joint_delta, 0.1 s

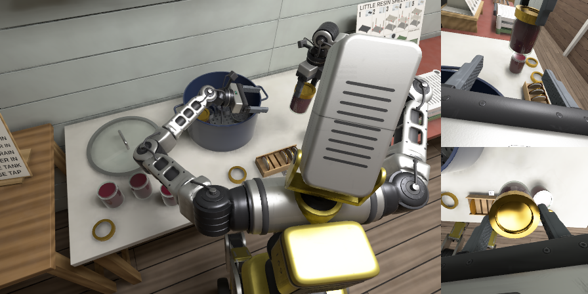R joints 103 30 -84 79 -81 104 19, 504 -151 296, 1 0 -100, 52 -85 0, 73. L joints 65 38 -66 88 -47 46 -66, 512 6 249, 8 -97 -24, -100 -8 0, 96. Torso joints 354. Base. Camera -178 240 931, 58 -7 -81, -10 -99 2

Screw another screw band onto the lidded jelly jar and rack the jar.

R495430511453487499282492 L500493497499496494503500
